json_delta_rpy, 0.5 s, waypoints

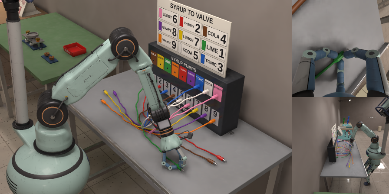R 369 -325 6, 0 -54 -84, -87 -41 26, 17, tips 0 -17 132, 16 9 131, -13 9 132. Base. Camera -477 -1204 1101, 52 68 -52, 79 -61 0

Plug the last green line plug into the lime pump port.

{"arm": {"position": {"x": -0.4, "y": 0.3, "z": 13.5}, "rotation": {"roll": -9.9, "pitch": 0.2, "yaw": -0.5}, "grip": 0.00, "thumb": {"thumb_x": 0.0, "thumb_y": 2.5, "thumb_z": -1.0}, "index": {"index_x": -3.9, "index_y": -2.4, "index_z": -1.0}, "middle": {"middle_x": 2.1, "middle_y": -2.3, "middle_z": -1.5}}, "base": {"forward": 0.3, "left": -0.3, "turn_left": 0.0}}
